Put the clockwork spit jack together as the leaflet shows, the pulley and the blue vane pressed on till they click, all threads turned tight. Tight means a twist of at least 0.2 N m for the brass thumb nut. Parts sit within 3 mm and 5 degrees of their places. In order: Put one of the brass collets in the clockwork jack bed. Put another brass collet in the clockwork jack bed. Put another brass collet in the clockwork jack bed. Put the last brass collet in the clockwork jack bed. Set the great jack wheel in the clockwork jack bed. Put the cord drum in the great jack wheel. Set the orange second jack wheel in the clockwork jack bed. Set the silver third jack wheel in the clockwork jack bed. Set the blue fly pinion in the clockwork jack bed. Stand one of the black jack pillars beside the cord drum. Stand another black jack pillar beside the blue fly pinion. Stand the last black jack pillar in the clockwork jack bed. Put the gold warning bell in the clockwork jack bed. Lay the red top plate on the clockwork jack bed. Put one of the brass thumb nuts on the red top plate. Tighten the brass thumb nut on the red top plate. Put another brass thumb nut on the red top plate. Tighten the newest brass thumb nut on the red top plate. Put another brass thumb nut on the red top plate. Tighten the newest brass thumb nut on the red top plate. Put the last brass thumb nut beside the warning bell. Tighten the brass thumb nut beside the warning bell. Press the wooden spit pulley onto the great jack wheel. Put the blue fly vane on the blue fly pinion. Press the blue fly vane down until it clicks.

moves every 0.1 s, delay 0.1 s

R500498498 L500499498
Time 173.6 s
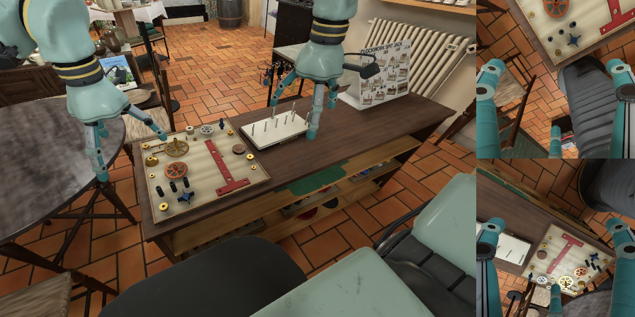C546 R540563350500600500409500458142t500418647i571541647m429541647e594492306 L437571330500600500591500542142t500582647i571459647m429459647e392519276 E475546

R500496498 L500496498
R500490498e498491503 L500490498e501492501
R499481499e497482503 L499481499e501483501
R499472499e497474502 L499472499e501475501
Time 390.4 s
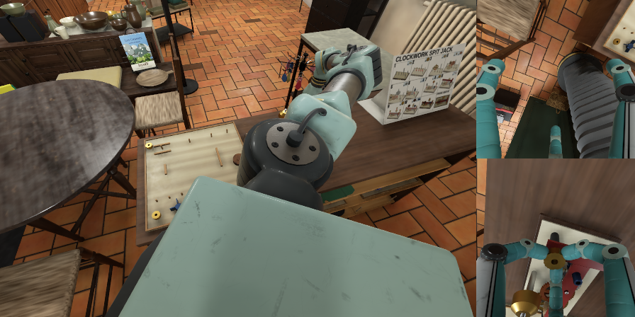C553 R579644421500600500503500400020t500481631i515509632m485510631e568558357 L384571258500600500534500594142t500582647i571459647m429459647e391518187 E429553

R500498500500569500500
R500498500501569500500e499502500
R501498500501569500500
R501498499501569500500
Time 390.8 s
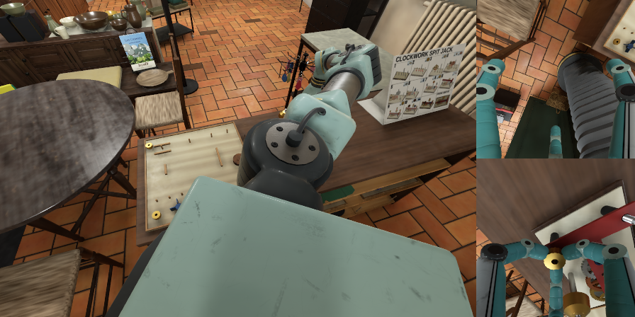C553 R579644421500600500428500430020t500481631i515509632m485510631e568558357 L384571258500600500534500594142t500582647i571459647m429459647e391518188 E429553

R501498499500569500500
R501498499500569500500
R501498499500569500500e497502501
R502498499501569500500
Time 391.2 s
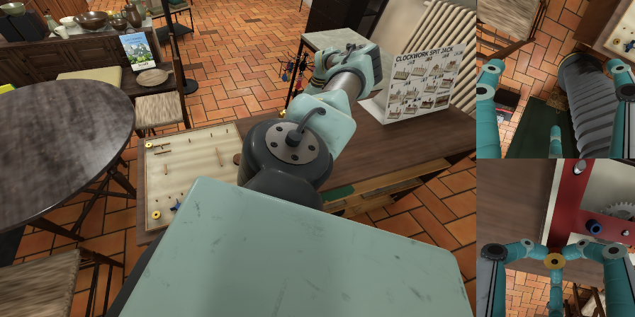C553 R578644422500600500400500506020t500481631i515509632m485510631e568558357 L384570258500600500534500594142t500582647i571459647m429459647e391518187 E429553

R502498499501569501500
R502498498501569501500
R502498498500569500500
R501498498500569500500
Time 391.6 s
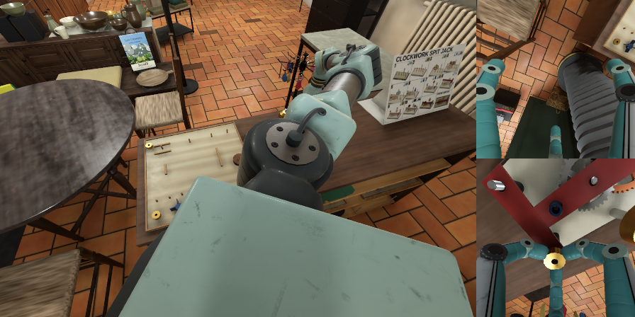C553 R578644422500600500437500577020t500481631i515508632m485510631e568558357 L384571258500600500534500594142t500582647i571459647m429459647e391518187 E429553

R501498498500565500500e498502501
R501498498500546500500t500507496i492495495m507492495
R501498497500524500500
hold
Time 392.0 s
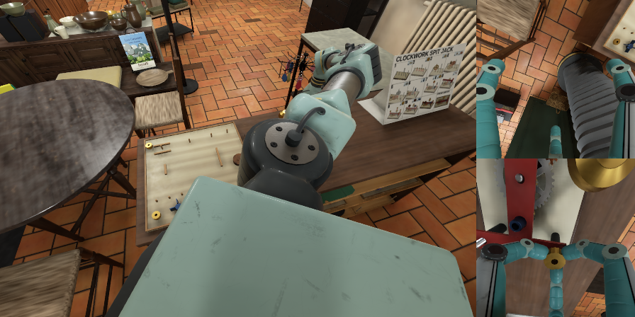C553 R579644422500600500506500600020t500481631i515508631m485510631e568558357 L384571257500600500534500594142t500582647i571459647m429459647e391518187 E429553

hold
hold
R501498498501498500500t500505497i494496497m506494496
R501498498500492500500t500502499i498499499m502498499
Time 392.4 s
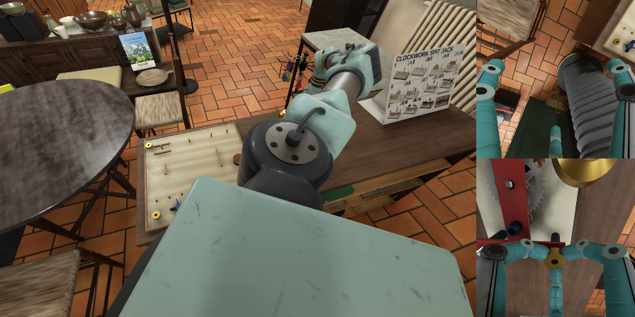C553 R579644422501600500513500599020t500481631i515509632m485510632e568558357 L384570257500600500534500594142t500582647i571459647m429459647e391518187 E429553

R501498497500472500500t500499500i501500500m499500500
R501498498500451500500t500498500i502501500m498501500
R501498498500436500500t500497500i503501500m497502500
R501498498500430500500t500497500
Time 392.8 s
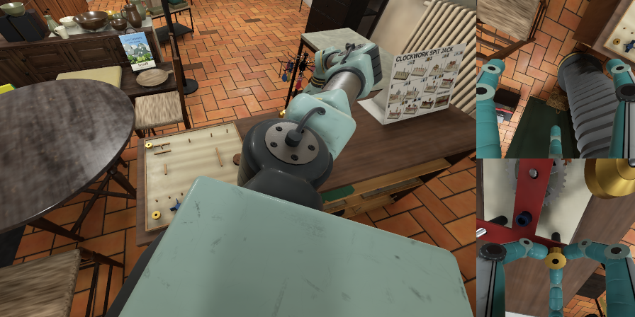C553 R579644422501600500477500597025t500479631i517511632m483510632e568558357 L384571257500600500534500594142t500582647i571459647m429459647e391518187 E429553

R500498498500429500500i501500499
R499498498500428500500e500503500
R499498498500428500500
R500498499500428500500
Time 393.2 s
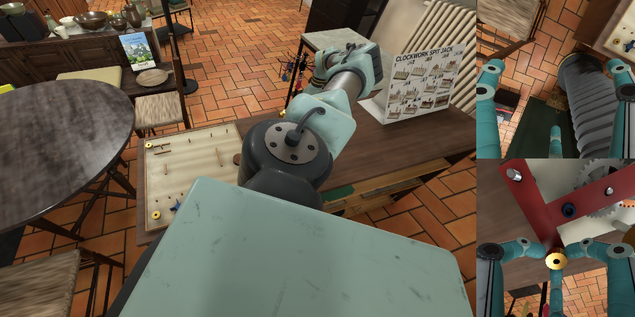C553 R579644421500600500411500546029t500477631i519511632m481512632e568557357 L384571258500600500534500594142t500582647i571459647m429459647e391518187 E429553

R501498499500429500500i501501500m499500500
R501498499500429500500t500500501i502501501m498500500
R500498498500429500500e499504501
R500498498500428499500t500500501
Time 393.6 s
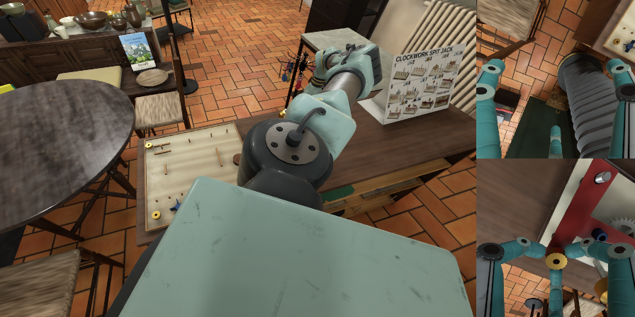C553 R579644422500600500407500463030t500477632i520511632m480512632e568558357 L384571258500600500534500594142t500582647i571459647m429459647e391518187 E429553

R500498498500428499500
R500499498500428500500t500499500
R500499498500428500500
R500498498500429500500
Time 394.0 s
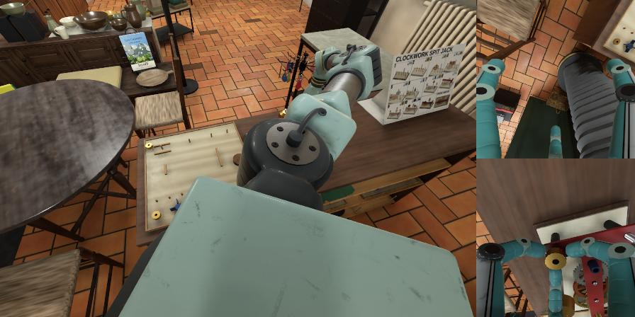C553 R579644422500600500467500406031t500476633i521512632m479512632e568558357 L384571258500600500534500594142t500582647i571459647m429459647e391518187 E429553

R500498499500429500500e498502500
R501498499500429500500
R501498498500428500500
R501498498500428500500
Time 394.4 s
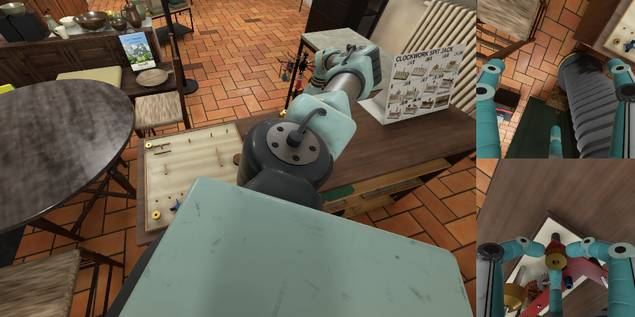C553 R579644422500600500550500413032t500476632i521512632m479512632e568558357 L384571258500600500534500594142t500582647i571459647m429459647e391518187 E429553

R500498498500428500500
R500498498500428500500e499504500
R500498498500428500500
R500498498500429500500
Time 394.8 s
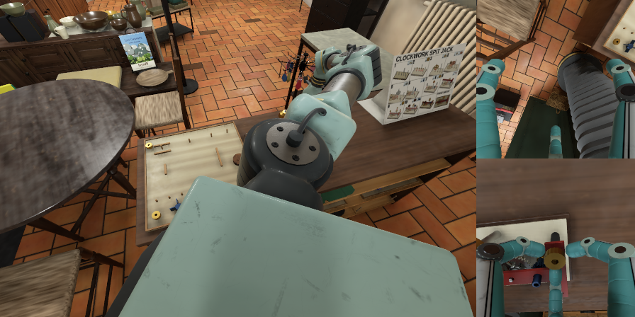C553 R579644422500600500598500482032t500476632i521512632m479512632e568558357 L384571258500600500534500594142t500582647i571459647m429459647e391518187 E429553

R501498498500429500500
R501498498500433500500
R500498498500452500500
hold
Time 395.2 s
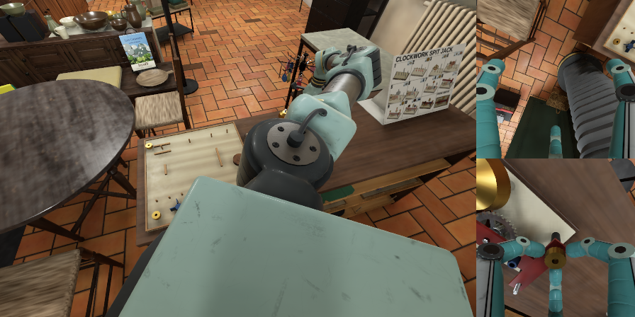C553 R579644422500600500580500560032t500476632i521512632m479512632e568559357 L384571258500600500534500594142t500582647i571459647m429459647e391518187 E429553

R500498499500492500500
hold
hold
hold
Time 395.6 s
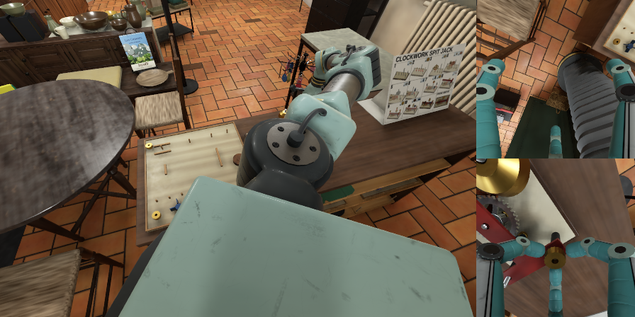C553 R579644422500600500572500570032t500476632i521512632m479512632e568559357 L384571258500600500534500594142t500582647i571459647m429459647e391518187 E429553

R500498498500502500500t500504500i497498500m503498500
R500498498500505500500t500505500i496498500m504498500
R500498498500515500500t500505500i496498500
R500499498501526500500t500504500i496498500m504498500
R500499498501543500500t500498500i496498500m500500501e501502499
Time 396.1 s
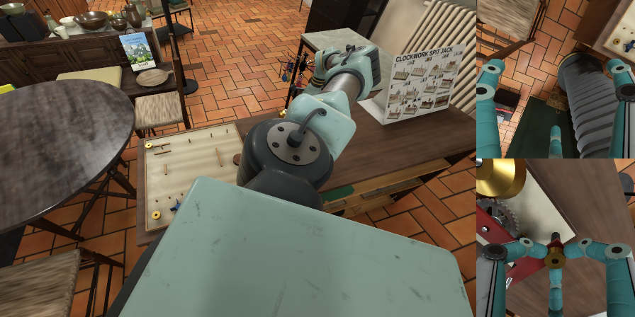C553 R579644422500600500576500565024t500480633i517510632m482510632e568558357 L384571258500600500534500594142t500582647i571459647m429459647e391518187 E429553

R500499498501556500500t500500499i498499499m501499499
R500499498500565500500t500503497i495497496m505496496
R501498498500568500500t500507496i491495493m510494493
R501498498500569500500t500507496i489495493m510493493e498503500
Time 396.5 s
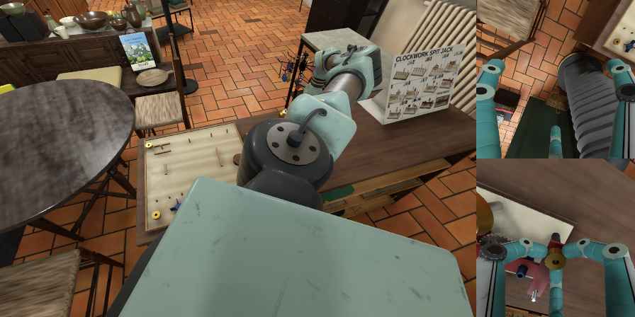C553 R578644422500600500599500511023t500480632i517508633m483510632e568558357 L384571258500600500534500594142t500582647i571459647m429459647e391518187 E429553

R501497498501569501500i489496494m509494494
R500497498501569501500t500506497i490497494
R500497498501569500500
R500497498500569500500
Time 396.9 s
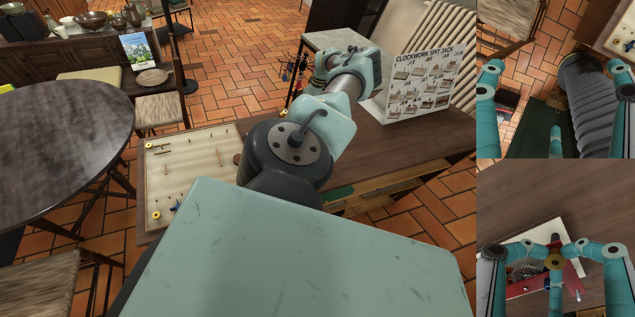C553 R579644421500600500576500435020t500481631i516507632m484510632e568559356 L384571257500600500534500594142t500582647i571459647m429459647e391518187 E429553

R500497498500569500500
R500497498500569500500e497502502
R500497498500569500500
R500497499501569500500
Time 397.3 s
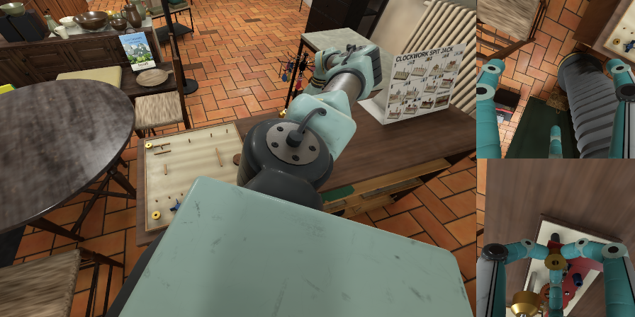C553 R579644421500600500503500400020t500482631i516507632m484510632e568558356 L384571257500600500534500594142t500582647i571459647m429459647e391518187 E429553

R500497499501569500500
R500497499501569500500
R500498499500569501500i489498494e497503500
R500498499500569501500
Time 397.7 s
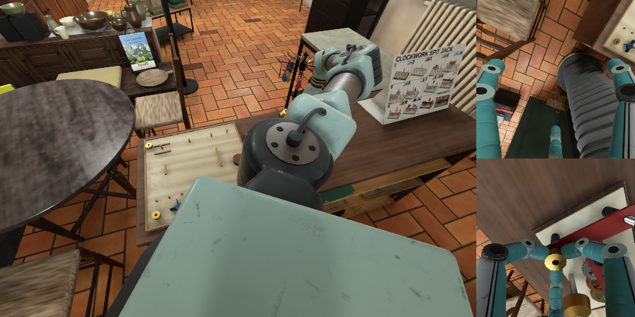C553 R579644421501600500428501430020t500482631i516507632m484510632e568558357 L384571257500600500534500594142t500582647i571459647m429459647e391518187 E429553

R500497499500569500500
R500497499500569500500
R500498499500569500500
R500498499501569500500e499502501
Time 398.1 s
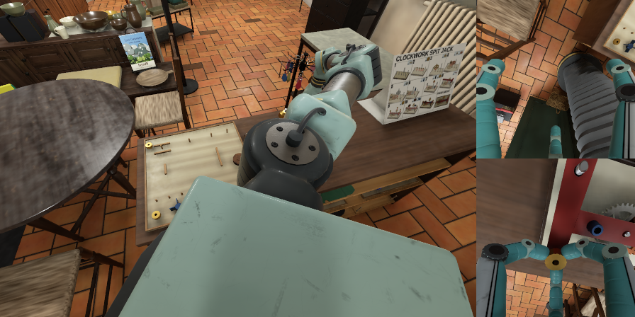C553 R579644421500600500400500505020t500482631i516508632m484510632e568558357 L384570258500600500534500594142t500582647i571459647m429459647e391518187 E429553

R500497499501569500500
R501497499501569500500
R501498499500569500500
R501498499500569500500
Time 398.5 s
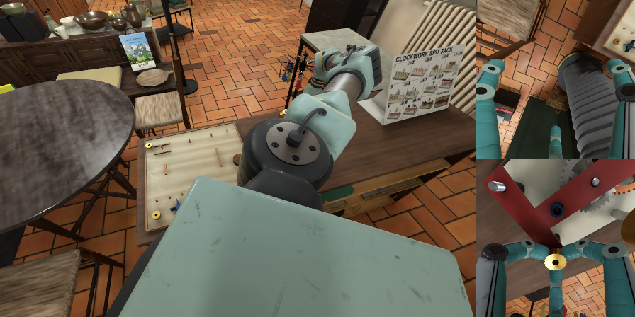C553 R579644421500600500436500577020t500482631i516508632m484510632e568558357 L384571258500600500534500594142t500582647i571459647m429459647e391518187 E429553

R501497499500565500500
R501497499501546500500e500501500
R501497499501524500500
hold
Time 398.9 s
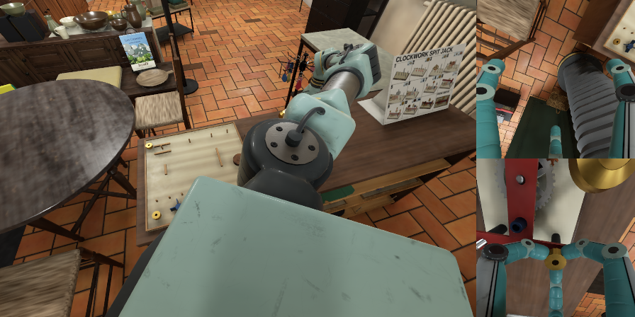C553 R579644421501600500506500600020t500482631i516508632m484510632e567558357 L384571258500600500534500594142t500582647i571459647m429459647e391518187 E429553

hold
hold
R501498499500498500500t500504498i492498496m507496496
R501498499500492500500t500501499i497499499m503499499
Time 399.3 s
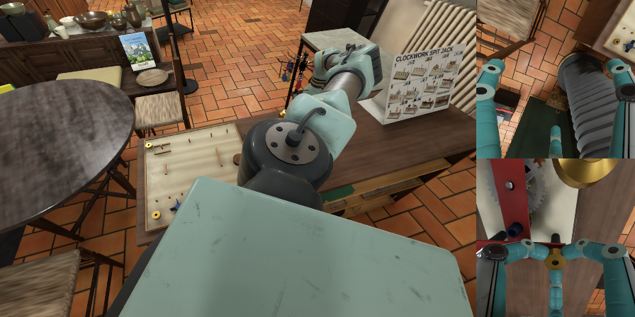C553 R578644421500600500514500599020t500482631i516508632m484510632e568558357 L384571258500600500534500594142t500582647i571459647m429459647e391518187 E429553

R501497499500472500500t500499500i501500500m499500500
R501498498500450500500t500498500i502501500m498501500
R501498498500435500500t500497500i503502500m498502500
R501498498500430500500m498502499
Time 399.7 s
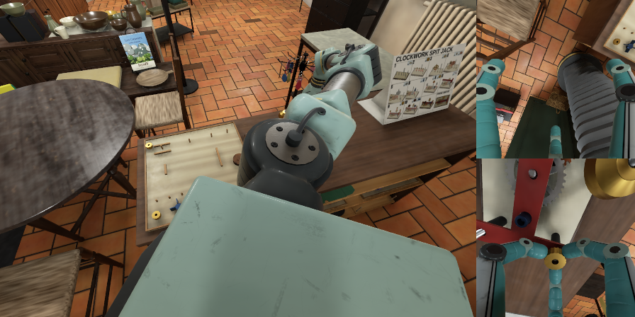C553 R579644422500600500476500597025t500479632i518509632m482510632e568558357 L384571258500600500534500594142t500582647i571459647m429459647e391518187 E429553

R501498498500429500500e499503501
R500498498500429500500i501501500
R500498498500428500500i501501499m499500500
R500498498500428499500t500499500i501501500m499500501
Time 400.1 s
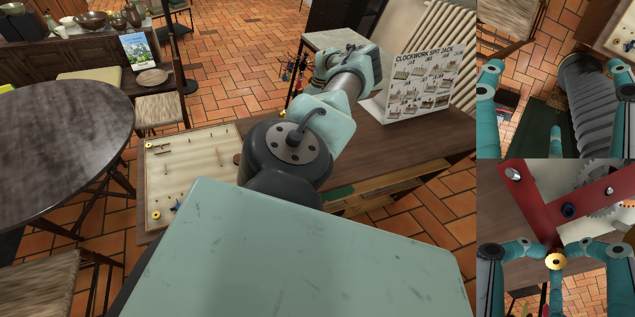C553 R579644422500600500411500547029t500477632i519510632m481512631e568558357 L384571258500600500534500594142t500582647i571459647m429459647e391518187 E429553

R500498499500428499500i501501500
R500498499500429500500t500499501e498505501
R500498499500429500500
R501498498500429500500i500501500
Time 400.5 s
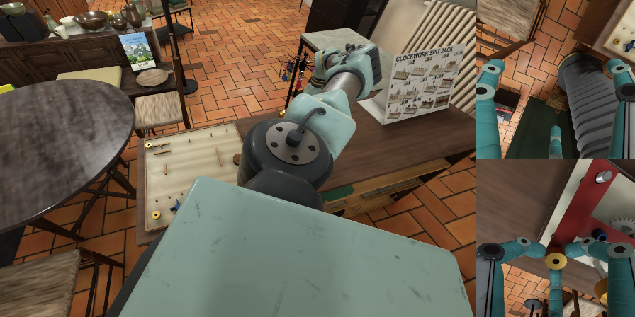C553 R579644422500600500407500463031t500476632i520511632m480512632e568558357 L384571258500600500534500594142t500582647i571459647m429459647e391518187 E429553

R501498498500428500500
R501498498500428500500
R500498498500428500500
R500499498500428500500
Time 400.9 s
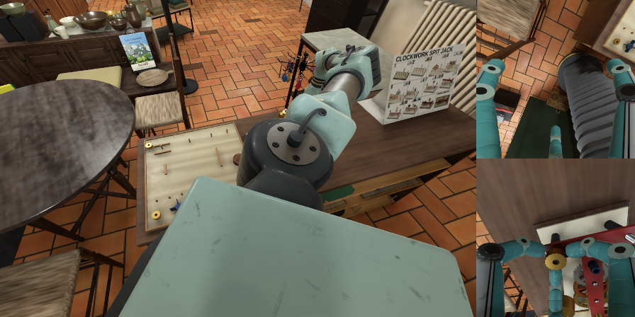C553 R579644422500600500467500406031t500476633i520512632m480512632e568559357 L384571258500600500534500594142t500582647i571459647m429459647e391518187 E429553

R500499498500428500500e499503499
R500498498500428500500
R500498498500429500500
R500498498500429500500
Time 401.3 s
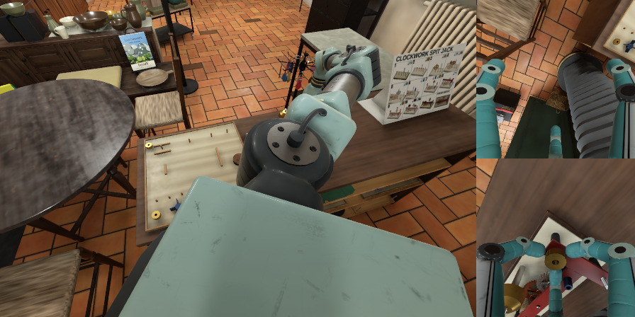C553 R579644421500600500551500414031t500476633i520512632m480512632e568559357 L384570258500600500534500594142t500582647i571459647m429459647e391518187 E429553

R500498499500429500500
R500498499500428500500
R500498499500428500500e499503499
R501498498500428500500
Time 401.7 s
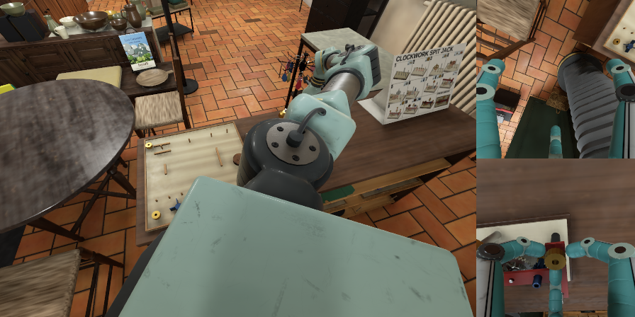C553 R579644422500600500598500482031t500476633i520512632m480512632e568558357 L384570258500600500534500594142t500582647i571459647m429459647e391518187 E429553

R500498498500429500500
R501498498500433500500
R501498498500452500500
hold
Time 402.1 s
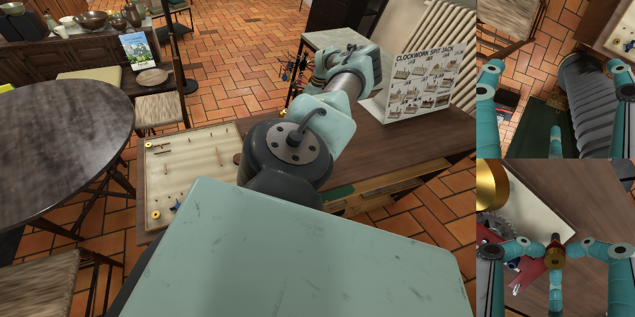C553 R579643422500600500580500560031t500476633i520512632m480512632e568558357 L384570258500600500534500594142t500582647i571459647m429459647e391517187 E429553

R500498498
hold
hold
hold
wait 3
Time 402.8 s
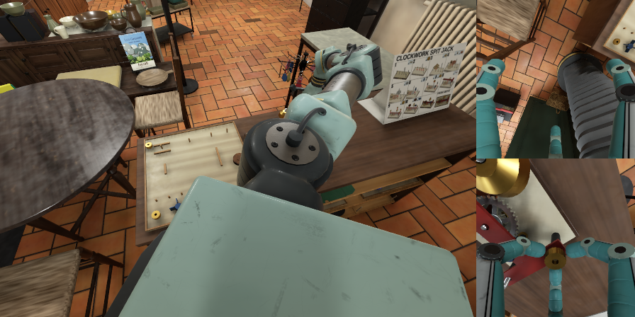C553 R579643422500600500572500570031t500476633i520512632m480512632e568558357 L384570258500600500534500594142t500582647i571459647m429459647e391517187 E429553

hold
R500498498500501500500t500505499i496498500m504498500
R500498498500505500500t500505499
R500498498500515500500t500505500i496498500m504498500
R501498498501527500500t500499500i499499500m504498500
R501498498501543500500t500500499i497498498m503498498e501504499
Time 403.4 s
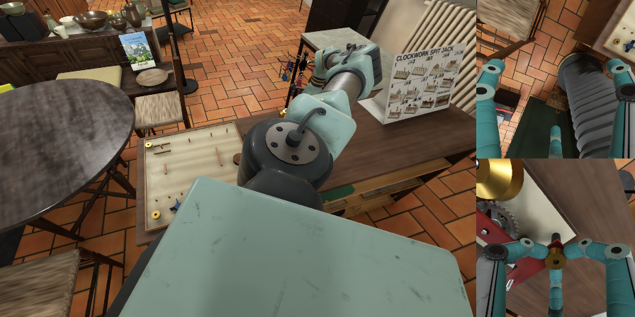C553 R579643422500600500578500562023t500481633i517510633m483510633e568558357 L384570258500600500534500594142t500582647i571459647m429459647e391517187 E429553

R501498498501556500500t500506496i490494494m509494494
R500498498500564501500t500511494i485492490m512491490
R499498498500568501500t500512493i485492489m514490489
R499498498500569500500t500512492i485491488m514490488
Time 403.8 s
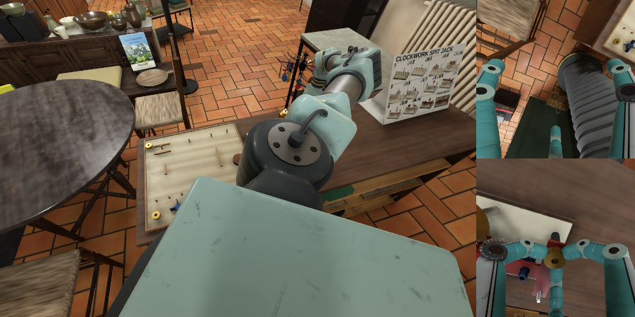C553 R579644421500600500600500501020t500481632i515509631m486509631e568559356 L384571258500600500534500594142t500582647i571459647m429459647e390518187 E429553

R500497498501569500500t500512492i485490488m515489488
R500497499501569500500
R500497499501569500500
R500497499500569500500e497502501
